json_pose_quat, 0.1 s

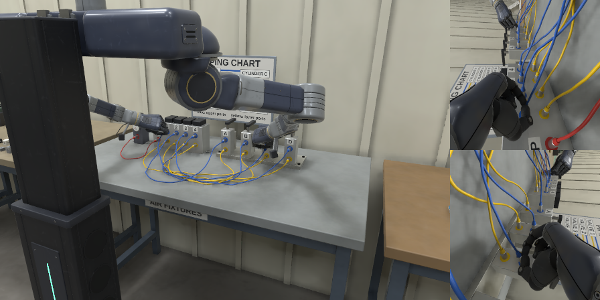R 691 -193 936, 77 0 -64, 0 100 0, 0, tips 17 40 106, 21 50 107, 6 43 68, -10 41 60, -21 41 55. L 683 293 932, 76 -14 -63, 0 98 -21, 0, tips 19 -39 105, 19 -50 107, 7 -44 65, -10 -41 57, -21 -40 52. Base. Camera -538 -563 1366, 86 39 -33, 41 -91 0
{"right": {"position": [0.691, -0.193, 0.936], "rotation": [0.424, -0.001, 0.906, 0.002], "gripper": 0.000, "thumb": [0.017, 0.040, 0.106], "index": [0.021, 0.050, 0.107], "middle": [0.006, 0.043, 0.068], "ring": [-0.010, 0.041, 0.060], "little": [-0.021, 0.041, 0.055]}, "left": {"position": [0.683, 0.293, 0.932], "rotation": [0.418, -0.044, 0.902, -0.096], "gripper": 0.000, "thumb": [0.019, -0.039, 0.105], "index": [0.019, -0.050, 0.107], "middle": [0.007, -0.044, 0.065], "ring": [-0.010, -0.041, 0.057], "little": [-0.021, -0.040, 0.052]}, "base": [0.000, 0.000, 0.000]}

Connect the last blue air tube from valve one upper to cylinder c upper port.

{"right": {"position": [0.692, -0.193, 0.935], "thumb": [0.017, 0.039, 0.105], "index": [0.020, 0.052, 0.107], "middle": [0.006, 0.043, 0.067], "little": [-0.021, 0.041, 0.054]}, "left": {"position": [0.691, 0.295, 0.933], "rotation": [0.420, -0.046, 0.901, -0.094], "thumb": [0.021, -0.059, 0.092], "index": [0.024, -0.032, 0.092], "middle": [0.007, -0.045, 0.063], "ring": [-0.010, -0.042, 0.056], "little": [-0.021, -0.041, 0.051]}}
